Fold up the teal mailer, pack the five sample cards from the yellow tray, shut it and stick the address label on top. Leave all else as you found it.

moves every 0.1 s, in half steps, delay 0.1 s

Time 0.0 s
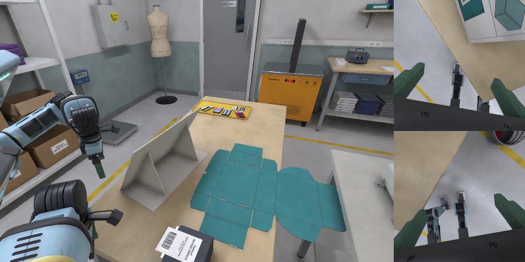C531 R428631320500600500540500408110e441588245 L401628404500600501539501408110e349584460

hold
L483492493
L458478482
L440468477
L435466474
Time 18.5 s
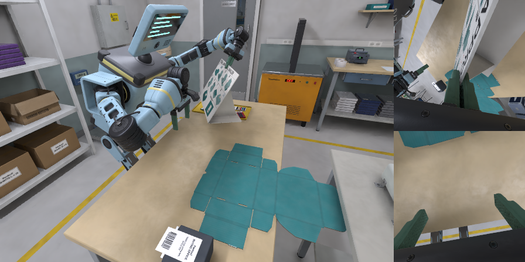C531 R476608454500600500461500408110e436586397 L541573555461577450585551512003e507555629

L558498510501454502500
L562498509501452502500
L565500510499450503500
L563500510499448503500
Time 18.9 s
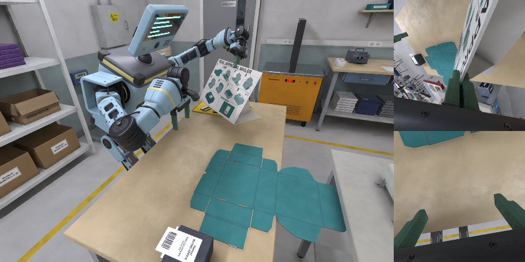C531 R476608454500600500461500408110e436586397 L555573557481578440575551542003e505555632

L564498512500448500500
L565496510500448500500
L569498510499446503500
L569500510499446503500
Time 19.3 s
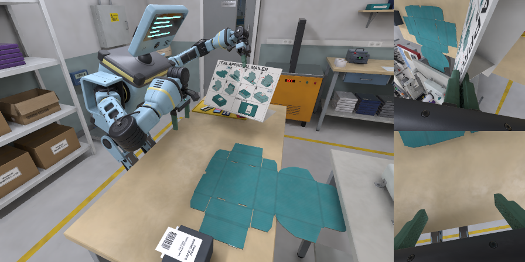C531 R476608454500600500461500408110e436586397 L569573559506578437553551568003e504555633

L570498512500446500500
L570496512500446500500
L570498512499446503500
L569500510498446501500
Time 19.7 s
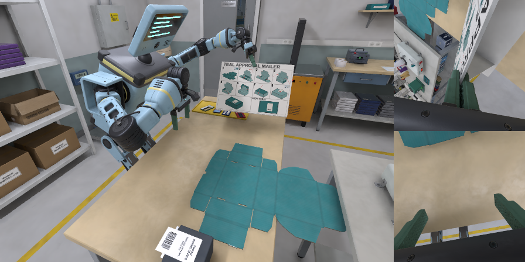C531 R476608454500600500461500408110e436586397 L585573562532578446520550584003e505554632

L569500510498444501500
L567498511498446501500
L565498510501448502500
L565500510501450502500
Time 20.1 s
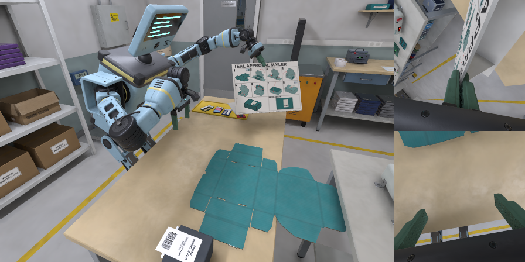C531 R476608454500600500461500408110e436586397 L600573565551578463484551585003e507550625

L565500510500450500500
L563502510500450500500
L560506509498454501500
L553524508498460501500
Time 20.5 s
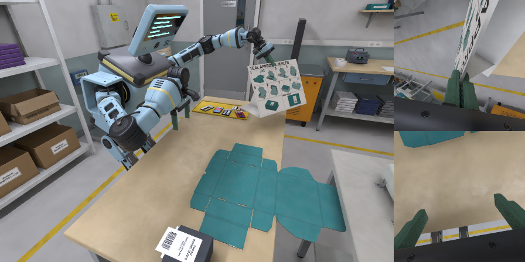C531 R476608454500600500461500408110e436586397 L614573567561578485453550573003e512546612

L542544508500466500500
L524560505502480499500
L510564502500492500500
L501562502
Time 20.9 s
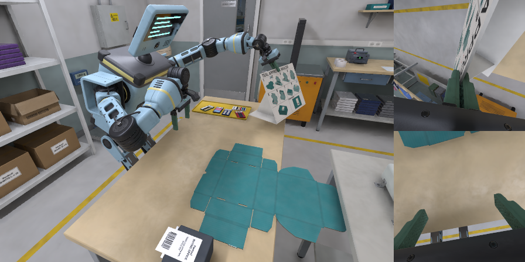C531 R476608454500600500461500408110e436586397 L622583568563578498440550562003e517549601

L498558501
L497552499e499512513
L497542499e499508509
L497530499e499506507
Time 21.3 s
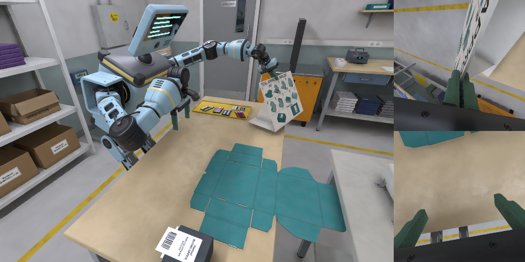C531 R476608454500600500461500408110e436586397 L622595568563578498439551561003e518553604

L500522500
L500514500
L499514498498500501517
L500510500
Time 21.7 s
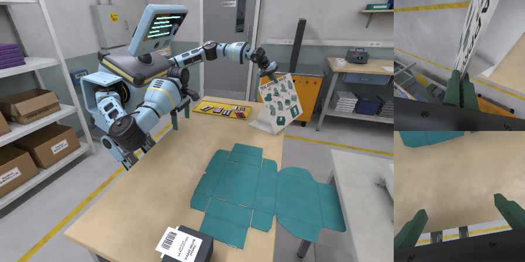C531 R476608454500600500461500408110e436586397 L622600568564577499440550562003e518555604

hold
hold
L497500499499500498520
L500500500
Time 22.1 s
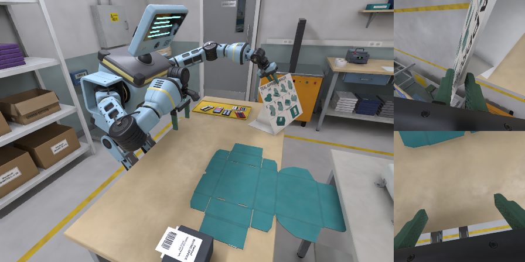C531 R476608454500600500461500408110e436586397 L622601568563578498439551561027e518555604

L500500500500500500500
L500500500
hold
hold
L478450500500500500516e488486523
